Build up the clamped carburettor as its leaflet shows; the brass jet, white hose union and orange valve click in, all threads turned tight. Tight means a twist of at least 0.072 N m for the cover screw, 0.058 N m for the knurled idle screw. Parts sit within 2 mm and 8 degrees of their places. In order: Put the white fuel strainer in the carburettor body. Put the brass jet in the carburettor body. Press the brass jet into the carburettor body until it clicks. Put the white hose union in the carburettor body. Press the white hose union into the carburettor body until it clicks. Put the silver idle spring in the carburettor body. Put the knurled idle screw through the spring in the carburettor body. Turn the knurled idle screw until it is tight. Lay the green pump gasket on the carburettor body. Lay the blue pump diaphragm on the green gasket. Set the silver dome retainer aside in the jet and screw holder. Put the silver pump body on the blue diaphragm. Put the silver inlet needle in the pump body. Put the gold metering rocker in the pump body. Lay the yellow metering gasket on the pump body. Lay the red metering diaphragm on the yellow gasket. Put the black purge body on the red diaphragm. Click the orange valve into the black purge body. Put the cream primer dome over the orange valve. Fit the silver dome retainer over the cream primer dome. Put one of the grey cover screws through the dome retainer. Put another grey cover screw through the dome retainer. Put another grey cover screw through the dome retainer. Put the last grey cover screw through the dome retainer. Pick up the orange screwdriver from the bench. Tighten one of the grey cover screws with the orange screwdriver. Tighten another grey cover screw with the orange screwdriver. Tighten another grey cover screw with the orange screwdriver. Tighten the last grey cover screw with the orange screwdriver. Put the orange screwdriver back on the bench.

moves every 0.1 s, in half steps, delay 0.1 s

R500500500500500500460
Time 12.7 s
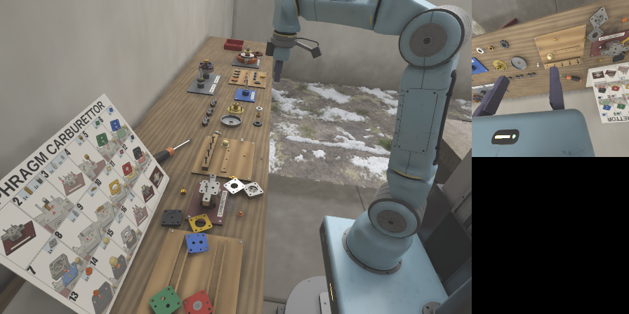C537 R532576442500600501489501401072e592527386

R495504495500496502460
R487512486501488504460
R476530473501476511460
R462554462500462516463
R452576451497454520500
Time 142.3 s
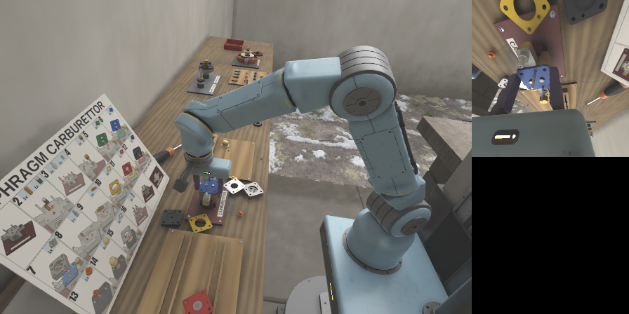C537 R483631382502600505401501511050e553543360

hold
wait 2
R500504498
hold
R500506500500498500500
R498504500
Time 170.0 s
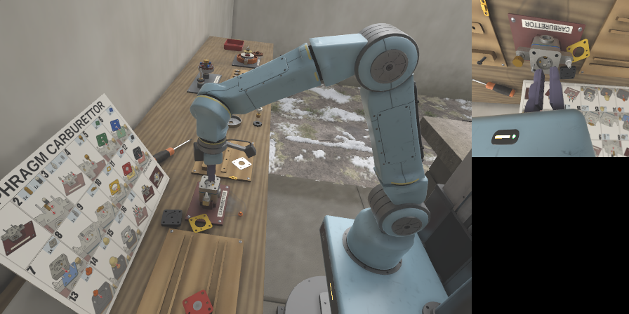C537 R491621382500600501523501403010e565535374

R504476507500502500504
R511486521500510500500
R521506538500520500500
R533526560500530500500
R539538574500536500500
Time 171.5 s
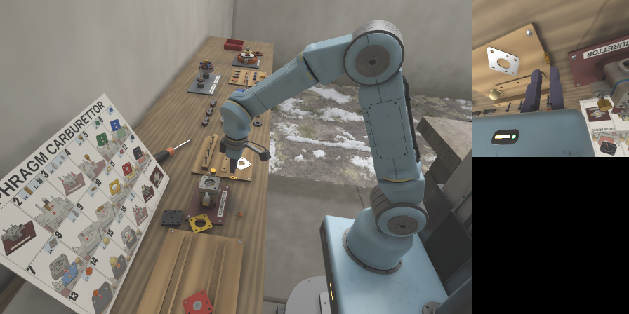C537 R506637409500600500477500403014e565536383

R502514500500502500500
R502526500
R501530502500502500500
R500526502
R500520502
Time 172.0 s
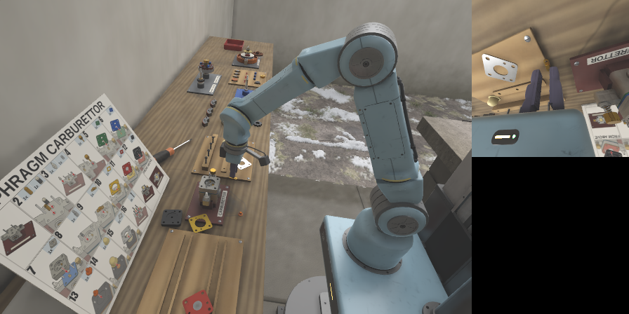C537 R506642409500600500476500403014e563537383

R501512502
hold
hold
R500500500500500500492
hold
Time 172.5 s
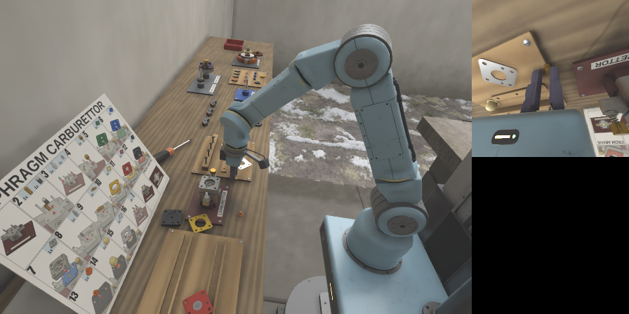C537 R506644410500600500476500403014e561538384

hold
hold
hold
R498500500500500500497
hold
R500500500
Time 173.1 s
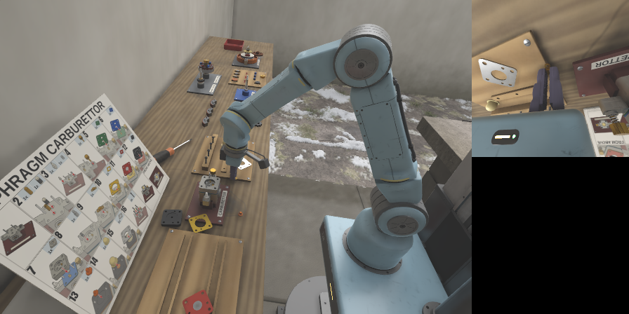C537 R506644410500600500476500403005e561538384

hold
R500498500
R500484500
R500466500
R500446498500502500500
R499436496500504500500
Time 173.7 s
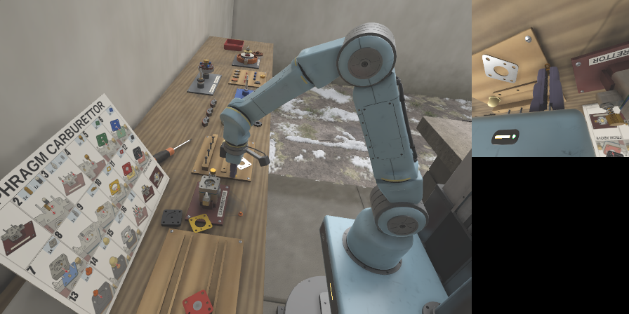C537 R506640410500600500476500403005e563537383

R494440490500514500500
R487452484500526500500
R483466475500538500500
R481472470500548500500
R477480468500554500500
